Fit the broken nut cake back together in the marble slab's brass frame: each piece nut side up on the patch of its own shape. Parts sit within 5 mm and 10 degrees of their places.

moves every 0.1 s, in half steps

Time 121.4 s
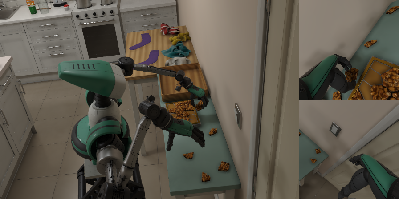C533 R504705480502600500598498517096t515488623i521606624m504606625r487607622l472604602e440721438 L535793663502600500410502544040t515481624i524427625m506426625r490459562l479461556e433726689

L473500478500572500500e509514496
L474500476500572500500e519514493
L474502476500570500500t499497500m500501500r499499499e526514491
L476502476500570500500e529512487
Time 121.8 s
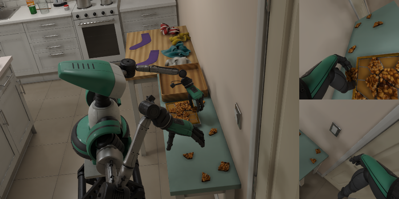C533 R504705480502600500598498517096t515488623i521606624m504606625r487607622l472604602e439721438 L530793658502600499438502579040t515481624i524427625m506426625r490459562l479461556e436728687

L476508476500568500500e534512485
L477510477500566500500e538510482
L480512482500554500500
L485512487499540502500
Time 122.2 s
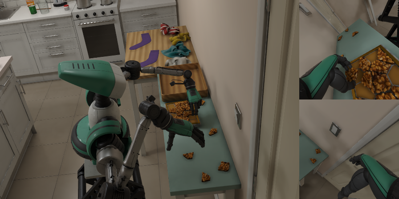C533 R504705480502600500598498517096t515488623i521606624m504606625r487607622l472604602e439721438 L525795654501600498483502598040t514481624i524427625m506426625r490459561l479461556e443731684

L491510493501524502500
L497508497502512501500
L498504499
hold
L500500500500500500500
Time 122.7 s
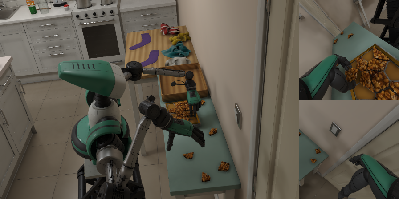C533 R504705480502600500598498517096t515488623i521606624m504606625r487607622l472604602e439721438 L524797653500600498491502600040t514481624i524427625m506426625r490459561l479461556e445732683

L500500500
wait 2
L499504502t501496500
L499510502500502500500
L500514500
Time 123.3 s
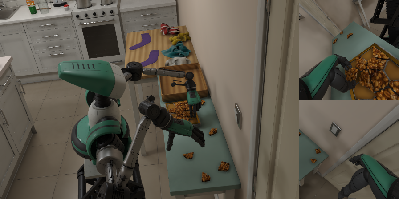C533 R504705480502600500598498517096t515488623i521606624m504606625r487607622l472604602e439721438 L524798653500600498492502600039t515481625i524427625m506426625r490459561l479461556e445732683

L500514500
L499514502
L499512502t500498499
L499508502t500499500i500501500m500501500
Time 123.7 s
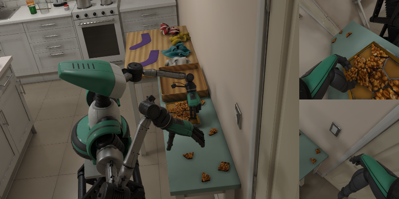C533 R504705480502600500598498517096t515488623i521606624m504606625r487607622l472604602e439721438 L524801653500600498492502600039t515481624i524427625m506426625r490459561l479461556e446733682

L499504502t500501500i500499500m500499500
L500502500t500501500i500498500m500498500
Lt500502500i500497500m500497500
Lt500503500i500497500m500497500
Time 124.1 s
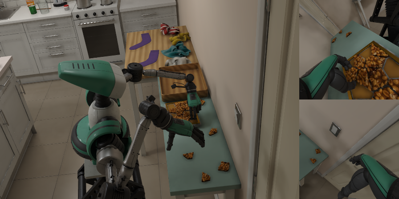C533 R504705480502600500598498517096t515488623i521606624m504606625r487607622l472604602e439721438 L524801653500600498492502600044t515483624i524425625m506423625r490459561l479461556e446734682

Lt500505500i500496500m500496500r500500501l500500501
Li500496500r500500502l500500502
hold
Lr500500502l500500502
Lr500500502
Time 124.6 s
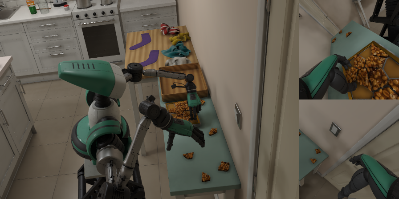C533 R504705480502600500598498517096t515488623i521606624m504606625r487607622l472604602e439721438 L524801653500600498492502600052t515487624i524421625m506420625r490459564l478461558e446734682

L498498499l501500501
L498486499r500501501l501500501
L500474500r500501501
L500466494500498500500
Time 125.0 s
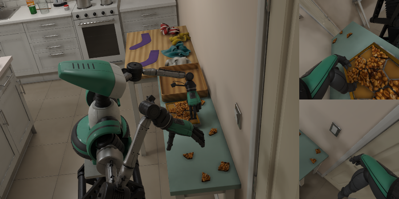C533 R504705480502600500598498517096t515488623i521606624m504606625r487607622l472604602e439721438 L524798653500600498492502600052t515487624i524420625m506420625r490460566l479461559e445733682

L499464481500494500500t500497500i500502500m500502500
L501472452500486500500t501496500l500500499e490482507
L503482424500478500500t500498500l500501500e492484506
L505492395500468500500t500497500i500501501m500502500l501500500e495488503
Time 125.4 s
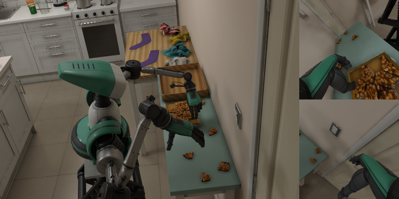C533 R504705480502600500598498517096t515488623i521606624m504606625r487607622l472604602e440721438 L525793642500600499480501598047t515484624i524422625m506422625r490460566l478461559e444730684

L505496374498462499500t499500500m500501500l500500501e505490497
L504498362498460499500t500501500e517488490
L503500359498458499500t500501500m500499500e532482482
L505500360498458499500i500500499e545476473
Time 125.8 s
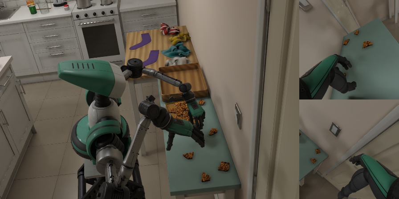C533 R504705480502600500598498517096t515488623i521606624m504606625r487607622l472604602e439721438 L526793613501600499452501588047t515485624i524423626m506422625r490460566l478461560e447727682

L505500360498458499500e560468459
L503498359498458499500e570464443
L503498359500458500500i500499500
L503500359500458500500
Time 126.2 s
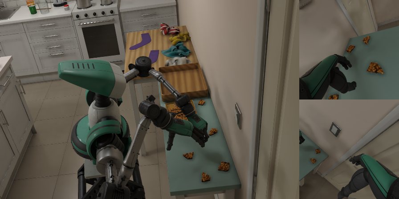C533 R504705480502600500598498517096t515488623i521606624m504606625r487607622l472604602e439721438 L526793584501600500428501569047t515484624i524422625m506422625r490460566l478461560e461720671

L505500360500458500500
L507502360500458500500e576514388
L509504361500458500500e566516377
L507512365501458498500e556522368
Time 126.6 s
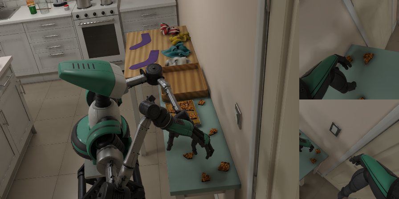C533 R505705480502600500598498517096t515488623i521606624m504606625r487607622l472604602e439721438 L528794556500600499411501545048t515484624i524422625m506422625r490460566l478461560e476722648

L507518373501460498500e540526366
L503528397501468498500e525532382
L504522422501476498500e511536410
L503524453500484500500e503542445
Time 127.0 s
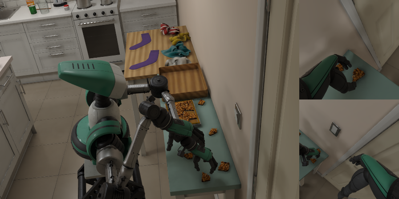C533 R504705479502600500598498517096t515488623i521606624m504606625r487607622l472604602e439721438 L528798537501600500404501527048t515484624i524422625m506422625r490460566l478461560e482728624

L503516476e499534473
L502508492501496498500
L500502500501498498500
hold
